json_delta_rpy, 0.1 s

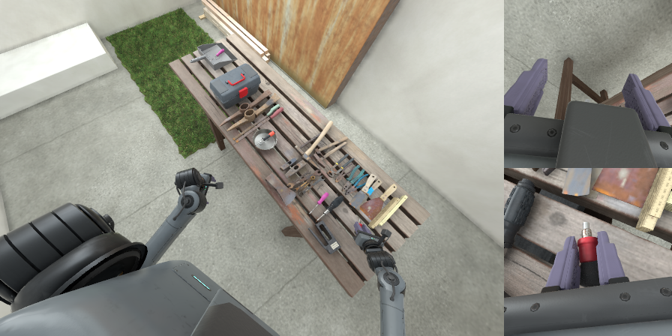R 527 -395 781, 66 17 -73, 24 -97 0, 24. L 252 296 898, 9 -5 -99, 94 32 7, 94. Base. Camera 207 30 1660, 30 20 -93, 55 -84 0

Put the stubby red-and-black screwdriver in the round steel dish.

{"right": {"position": {"x": -4.0, "y": 2.8, "z": 7.9}, "rotation": {"roll": -0.1, "pitch": 0.2, "yaw": -4.0}, "grip": 0.00}}
